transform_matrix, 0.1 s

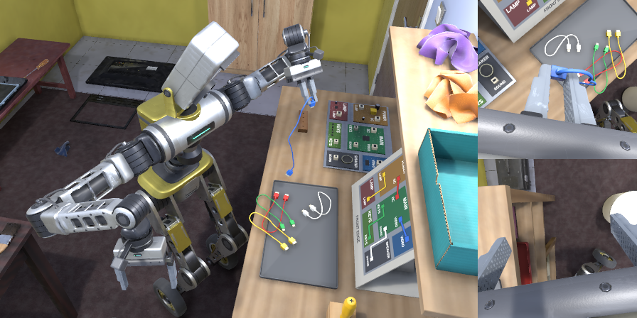R 397 -433 257, 27 -16 -95, -73 -68 -9, 110. L 313 301 362, 57 -17 -81, -33 -94 -3, 16. Base. Camera 897 -639 1167, -49 51 -70, 72 69 0
right matrix: 0.630 -0.729 0.266 0.397 -0.718 -0.678 -0.159 -0.433 0.297 -0.091 -0.951 0.257; gripper: 0.110
left matrix: 0.756 -0.327 0.567 0.313 -0.281 -0.944 -0.171 0.301 0.591 -0.030 -0.806 0.362; gripper: 0.016
base: 0.000 0.000 0.000

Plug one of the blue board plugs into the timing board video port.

right matrix: 0.630 -0.730 0.267 0.397 -0.718 -0.678 -0.160 -0.433 0.297 -0.090 -0.950 0.257
left matrix: 0.811 -0.150 0.566 0.268 -0.082 -0.986 -0.143 0.345 0.580 0.070 -0.812 0.358; gripper: 0.000
